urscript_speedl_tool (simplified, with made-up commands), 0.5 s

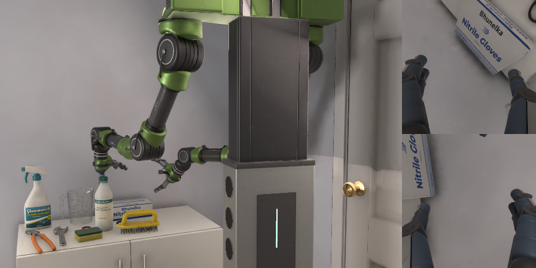R -215 330 1860, -74 17 65, -6 -98 19, 126, tips 0 -75 146, 12 74 147, -12 74 147. L -402 341 1801, 27 74 62, -47 66 -58, 126, tips 0 75 145, 12 -74 147, -12 -74 147. Camera 524, 0 7 100, 100 0 0

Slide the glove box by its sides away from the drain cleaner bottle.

right: speedl(in_tool([-0.003, -0.024, 0.005, 0.00, 0.00, 0.00]), a=5)
right: rq_move(0)
right: set_thumb([0.000, 0.000, 0.000])
right: set_index([0.000, 0.000, 0.000])
right: set_middle([0.000, 0.000, 0.000])
left: speedl(in_tool([0.003, 0.016, 0.018, 0.00, 0.00, 0.00]), a=5)
left: rq_move(0)
left: set_thumb([0.000, 0.000, 0.000])
left: set_index([0.000, 0.000, 0.000])
left: set_middle([0.000, 0.000, 0.000])
